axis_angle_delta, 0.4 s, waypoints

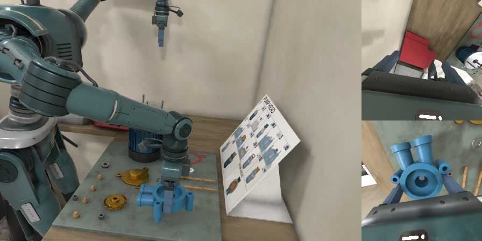R 463 -352 77, -2 -1 -100, 17 98 -1, 92. L 441 372 396, 0 0 -100, 0 -100 0, 110. Base. Camera 394 -969 553, 12 92 -38, 99 -10 8

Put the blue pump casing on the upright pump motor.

right position: -1.9 9.3 11.4; rotation: 0.66 -0.74 0.10 0.2; gripper: 8.2
left position: -0.1 0.1 0.0; rotation: -0.47 -0.88 -0.05 0.1
